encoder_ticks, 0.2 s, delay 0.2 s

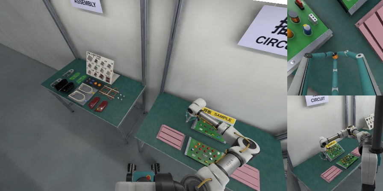R joints 78 66 -93 100 81 -75 -45, 549 -432 816, 0 0 -100, 17 99 0, 16, tips 0 -14 198, 12 7 198, -12 7 199. Torso joints 364. Base. Camera 76 -10 1880, 58 1 -81, 0 -100 -1
2931,2801,988,3182,2968,1193,1534,16,0,-14,198,12,7,198,-12,7,199,364,0,0,2048

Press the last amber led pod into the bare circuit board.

2942,2795,969,3191,2971,1201,1322,0,0,-5,195,-1,0,193,2,0,194,365,0,0,2048
